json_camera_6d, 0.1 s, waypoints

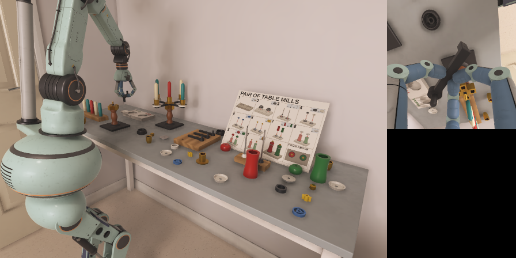R -375 -173 1278, -1 94 33, -100 1 -5, 8, tips 0 -17 133, 6 7 130, -6 7 131. Base. Camera 475, 3 -94 -33
{"arm": {"position": [-0.375, -0.173, 1.278], "rotation": [0.046, 0.334, -0.941, -0.999, 0.008, -0.046], "gripper": 0.008, "thumb": [0.000, -0.017, 0.133], "index": [0.006, 0.007, 0.130], "middle": [-0.006, 0.007, 0.131]}, "base": [0.000, 0.000, 0.000]}

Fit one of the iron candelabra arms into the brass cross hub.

{"arm": {"position": [-0.472, -0.203, 1.347], "rotation": [0.687, 0.255, -0.680, -0.726, 0.219, -0.652], "gripper": 0.000, "thumb": [0.000, -0.005, 0.126], "index": [-0.001, -0.001, 0.122], "middle": [0.003, -0.001, 0.122]}, "base": [0.000, -0.001, 0.000]}
